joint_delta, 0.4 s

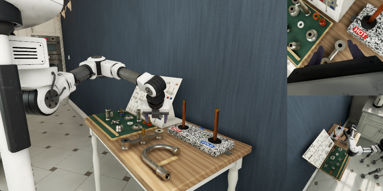R joints -22 105 95 125 108 101 51, 654 -196 94, 52 27 -81, 46 -89 0, 72. Torso joints 536. Base. Camera -14 -577 372, 81 55 -20, 56 -83 -1

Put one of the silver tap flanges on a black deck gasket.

R343508510543517470521500 B500500500
